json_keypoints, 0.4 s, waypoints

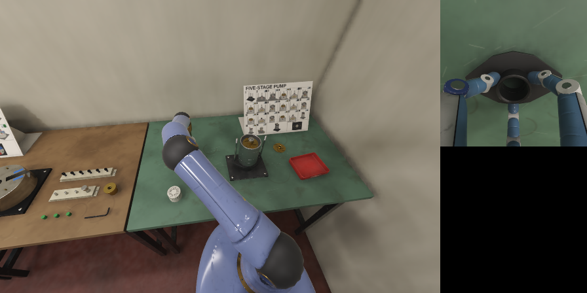R 606 220 891, 1 0 -100, 51 86 1, 46, tips 0 -31 146, 27 16 146, -26 15 146. Base. Head -9 49. Camera 18 140 1617, 65 -10 -75, -15 -99 0
{"arm": {"points": [605.4, 219.8, 1010.6, 589.7, 191.6, 890.4, 623.0, 248.5, 890.8], "thumb": [0.0, -31.1, 146.0], "index": [27.5, 15.7, 146.2], "middle": [-26.4, 14.7, 145.7]}, "base": [0.0, 0.0, 0.000], "head": [-0.149, 0.851]}

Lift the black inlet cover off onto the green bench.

{"arm": {"points": [604.7, 220.1, 1010.4, 587.4, 189.1, 890.2, 624.0, 251.6, 890.6], "thumb": [0.0, -34.0, 146.4], "index": [30.9, 17.5, 146.5], "middle": [-29.2, 16.3, 146.2]}, "base": [0.1, -0.1, 0.000]}
